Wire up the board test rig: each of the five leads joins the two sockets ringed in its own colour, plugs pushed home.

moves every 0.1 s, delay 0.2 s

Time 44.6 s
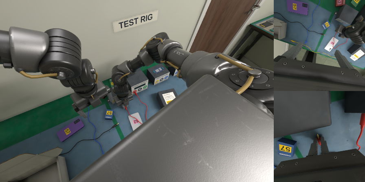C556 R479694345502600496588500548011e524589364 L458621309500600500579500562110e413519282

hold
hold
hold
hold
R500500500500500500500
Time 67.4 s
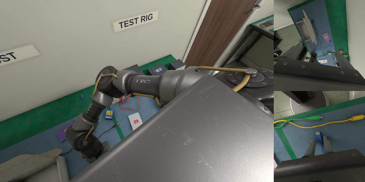C557 R454694270504600493412500452027e477599323 L377578276500600500504500600110e370496215

hold
R500500500500500500473
hold
hold
hold
hold
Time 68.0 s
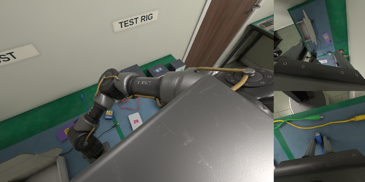C557 R454695270503600493412500452017e478600323 L377578276500600500504500600110e370496215

hold
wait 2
R501485501
R504468503
R512456512500496500500
R521453522501492500500e498457530
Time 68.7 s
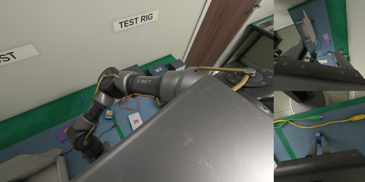C557 R455689270503600493412499452015e477596325 L377578276500600500505500600110e370496215

R532461534e508457539
R541473543501500500500e524469545
R546484548501508500500
R546490550501513499500
R545495549501518499500
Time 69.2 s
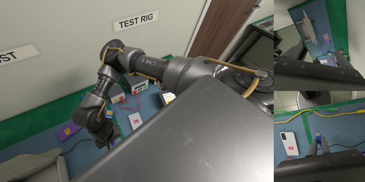C556 R472671289502600495413499450015e486580346 L377578276500600500504500600110e370496215

R544497548501522499500
R544498546502526499500
R543498546502529499500e566489530
R541498544502532499500e570492524
R540498544502534499500
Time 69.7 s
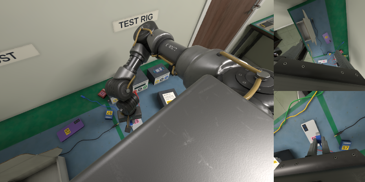C557 R495669314501600497401501490015e519576366 L377578276500600500505500600110e370496215

R540499543502535499500
R540498542502536500500
R540498539501536500500
R541497538501537500500
R543496536502537500500e566484490
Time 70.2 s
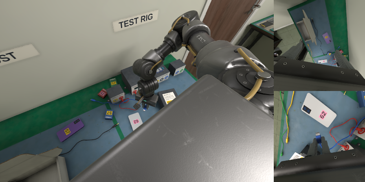C557 R516668336501600499415501552015e558570371 L377578276500600500505500600110e370496215

R545495534502536500500e562483485
R546494532502536500500e561484481
R547493530501536501500e558485476
R550492528501536501500
R551491526501536501500
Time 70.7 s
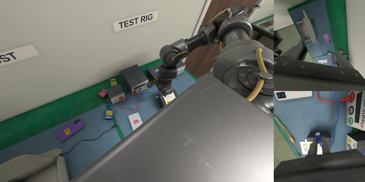C557 R543665355499600501472499596015e591562362 L377578276500600500504500600110e370496215

R552490524501535501500
R552490522501534501500
R553490522501534501500
R554490522501534501500
R554489522501533501500
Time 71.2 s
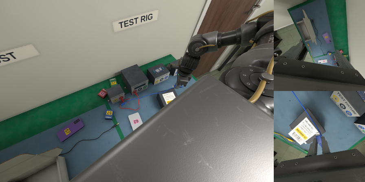C557 R568660366498600503530498595015e615557344 L377578276500600500504500600110e370496215

R555490522500533501500
R554492524500532501500
R551494526501530501500e508502487
R542501528501525501500
R530510529501519501500
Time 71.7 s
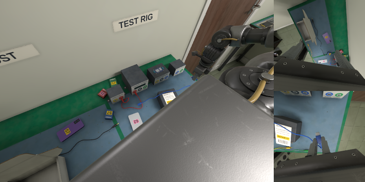C557 R597656379497600504579499562015e625555332 L377578276500600500504500600110e370496215

R509522529500512500500
R487532529501506500500
R469540527501500500500
R462544525501498500500
R464547524501498500500
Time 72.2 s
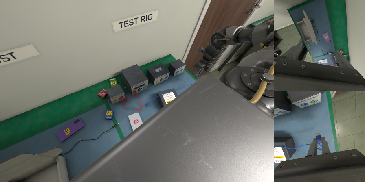C557 R598669394497600505589500545015e614558345 L377578276500600500504500600110e370496215

R472545523501498500500
R480531522
R486515520
R492505513
hold
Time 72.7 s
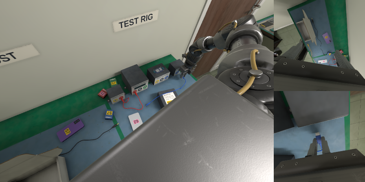C557 R585687406497600506588500547015e593571359 L377578276500600500505500600110e370496215

R499499500
hold
hold
hold
hold
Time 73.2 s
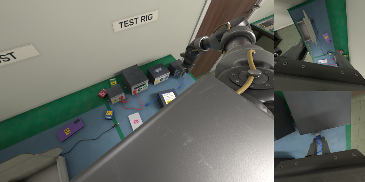C557 R584687407497600506588500547015e592572360 L377578276500600500504500600110e370496215

hold
hold
R499500501
R498500503
R497500504
R497499505
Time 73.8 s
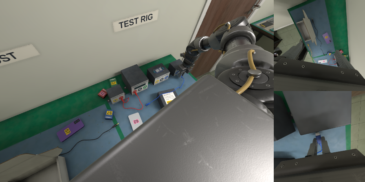C557 R584687408497600506588500547015e591572360 L377578276500600500505500600110e370496215

R498499505
R498500505
R497500504
R497500504
R497500505
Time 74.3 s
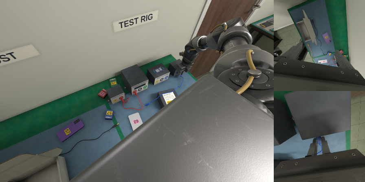C557 R583687410497600506588500547015e588573361 L377578276500600500505500600110e370496215

R497500505
R497500507
R496500508
R496500509
R495500511502500501500
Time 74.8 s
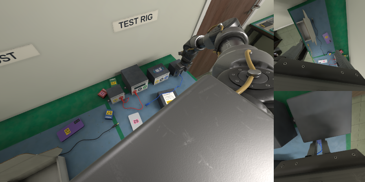C556 R582687412497600505588500547015e586574363 L377578276500600500505500600110e370496216

R494500512
R494500511
R493500514
R492500516 L499501502
R500502502500500500500 L499501504 B500500500
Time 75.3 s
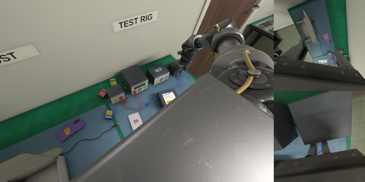C556 R581687414497600504588501547015e583576364 L377578276500600501505499600110e370496216

R500502502
hold
hold
hold
hold
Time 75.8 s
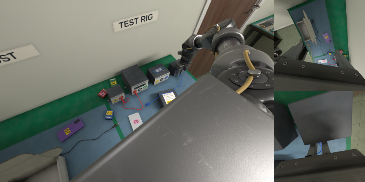C556 R581687413497600503588501547015e584575363 L378578276500600500504500600110e370496215

R500502500
R501502498
hold
hold
hold
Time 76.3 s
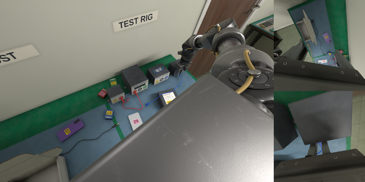C557 R581687412497600504588501547015e585575362 L378578276500600500505500600110e370496215

R500500500500500500500
hold
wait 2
R501500499500500500512
hold
hold
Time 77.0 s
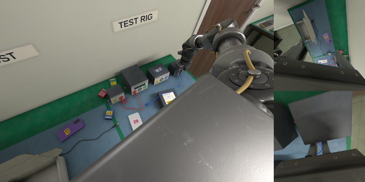C557 R581687413497600504588501547015e585575362 L377578276500600500504500600110e370496215

hold
R501495498
R503483494499500499500
R502471488
R495465481500498500500
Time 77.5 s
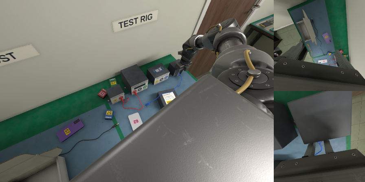C557 R582686412497600504588501547027e588572362 L377578276500600500504500600110e370496215

R486467474500494499500
R473476469500487497500
R463487465500482496500
R457494461499478496500e498493502
R455497459499475495504e488496508
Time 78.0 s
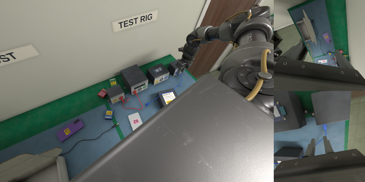C556 R574671400500600504581498558027e599561357 L377578276500600500504500600110e369496216

R456498459499473495500e480500512
R457499459498472495505e473502515 L500500499
R458500460497471494500
R458500461497470494500
R457502460497470494500
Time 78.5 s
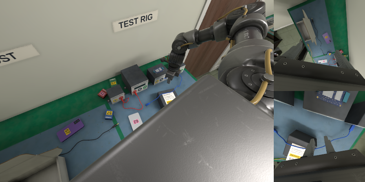C557 R551669378507600504545493589032e588561363 L377578276500600500504500600110e370496215

R458503461496470495503
R457505460496470495500e439510515
R460509462496473495500e436512511
R465516467496479496500e442517505
R473522474497486498500e455521499
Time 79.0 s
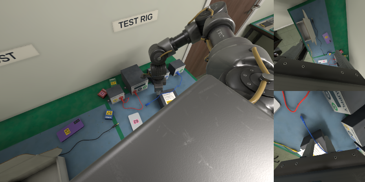C557 R528671357515599505490496599035e559566371 L377578276500600500505500600110e370496215

R485525485499493499500
R495521495
R500512499
hold
hold
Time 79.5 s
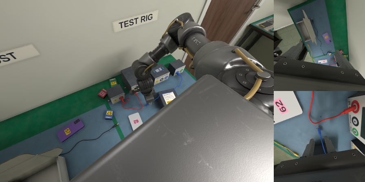C557 R519682348518598505473500596035e546575371 L377578276500600500504500600110e370496215

hold
hold
hold
R497506500502499492495
R494512500504498484489
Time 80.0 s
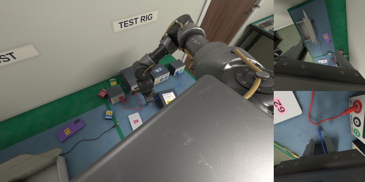C557 R519682348517598505473500596035e546575371 L377578276500600500505500600110e370496215

R492517500505498482500
R494519501504499486500
R499517501503499492500
R504513501
R505508501
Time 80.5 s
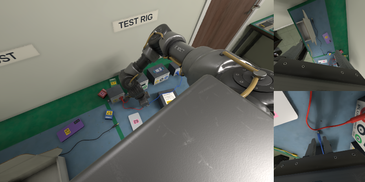C557 R517690349539591511471501596024e524585365 L378578276500600500504500600110e371496215

R502503501500500501476
hold
hold
hold
hold
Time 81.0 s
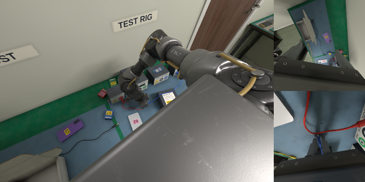C557 R517693349540591512471500596007e524586364 L377578276500600500504500600110e370496215

hold
R500486501
R497471502499500500500e500478508
R491456507495497498500e498464511
R486449511490493497500e493451511
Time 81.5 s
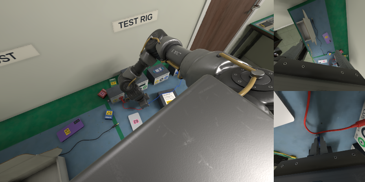C557 R517689349540591512470500596007e524582366 L377578276500600500505500600110e370496215

R481445516485492496500e492446509
R479448517483493496500e488449504
R479454516483494496500e485457500
R481463512485495497500e486470498
R484479506488496498500e487487497
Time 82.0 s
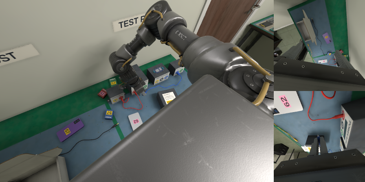C557 R508663356544590497460523589007e519556369 L377578276500600500505500600110e370496215

R488494501491497499500e488500497
R495513493490496499500e489513495
R501528487486493500500e490524495
R507541480481490501500
R511546475478489502500
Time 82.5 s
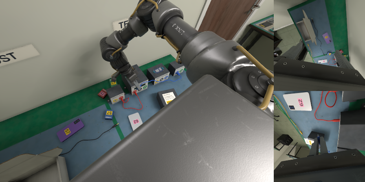C556 R502659357547586481454543578007e513558367 L377578276500600500504500600110e370496215

R518546472477488503500
R525540472479488505500
R530532473482489505500e519533497
R532525476486491505500e524529500
R524521483492495503500
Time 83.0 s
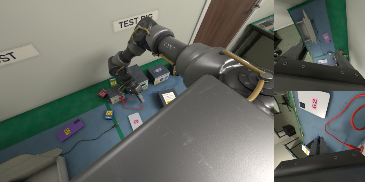C557 R512681343550577459438564545007e514579363 L377578276500600500505500600110e370496215

R514518490
R506515494
R503512496
R501507498e503508497
hold
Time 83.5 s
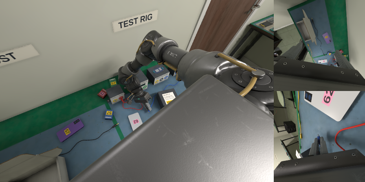C557 R520691336550574454433566535007e519587362 L377578276500600500504500600110e370496215

R501500500
hold
R500499500500500500510
R500499500500500500507
R501498499500500500505
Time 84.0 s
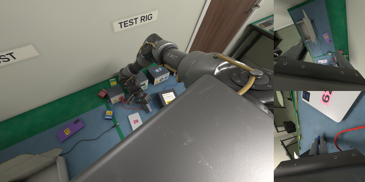C557 R521692336550574455433566535007e519589362 L377578276500600500504500600110e370496215

R502497500
R501495501
R497492504
R493489506500500501500
R494488505501497507500
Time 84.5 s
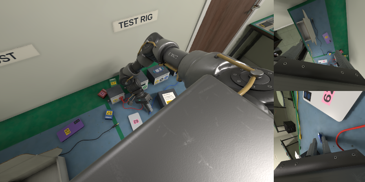C557 R521691336550574455433566535017e520587363 L377578276500600500505500600110e370496215

R497488502502495514505
R498491500503494518500e543484515
R498494501505494520503e548489512
R499496501506496519500
R499496500507498517503
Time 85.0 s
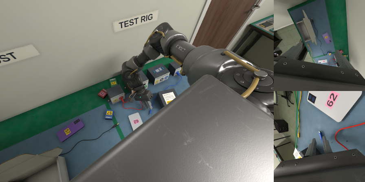C557 R518685338534586462417546531025e536579369 L377578276500600500505500600110e370496215

R499497500508500515500
R499498499508502515503
R501499499508504514500
R503499499508506513504
R505500498508507512500
